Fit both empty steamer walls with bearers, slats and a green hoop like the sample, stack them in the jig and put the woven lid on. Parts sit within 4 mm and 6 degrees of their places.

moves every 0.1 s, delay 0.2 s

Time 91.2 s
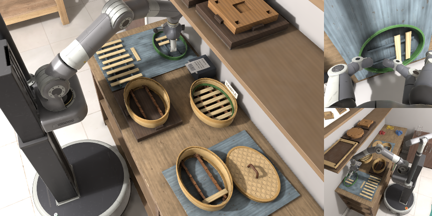C552 R511809604496598519482481596024t500475658i530624657m500522660r470624657e456698520

R495510534499488499500
R497509521500493499500
R499505510501497499500
hold
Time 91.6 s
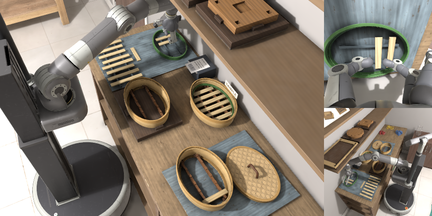C552 R508814623492599515459483590024t500475658i530624657m500522660r470624657e455718536

hold
hold
hold
hold
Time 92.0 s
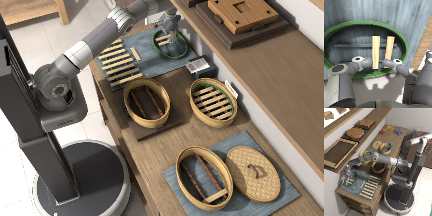C552 R507815625493599516458483589024t500475658i530624657m500522660r470624657e455720538

hold
R500507500
R500514499
R499517499
R500514499
R500511500
